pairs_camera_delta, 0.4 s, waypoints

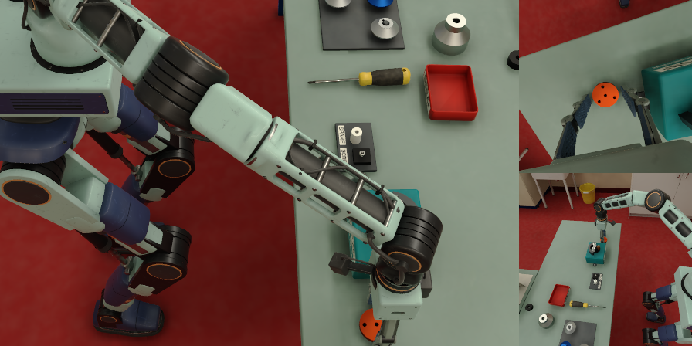R 190 237 1165, -1 54 84, 0 -84 54, 70. Base. Camera 1891, 1 -54 -84

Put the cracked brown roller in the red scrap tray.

position x=+1 y=-51 z=-65 rotation rx=+0.0 ry=+0.0 rz=-0.1
